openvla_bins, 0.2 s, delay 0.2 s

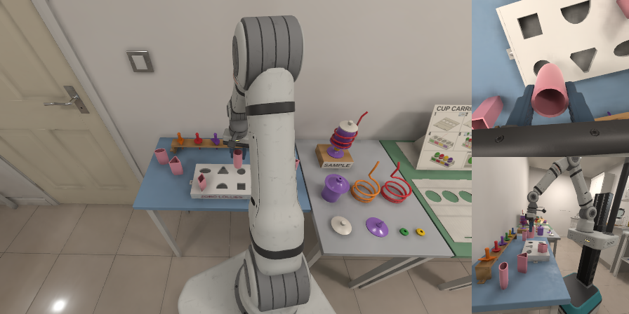R 9 -6 851, 0 67 74, -98 -14 13, 37. Base. Head -25 48. Camera 768, 0 -68 -74

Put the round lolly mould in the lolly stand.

129 131 132 128 128 128 63 128 128 128 128 128
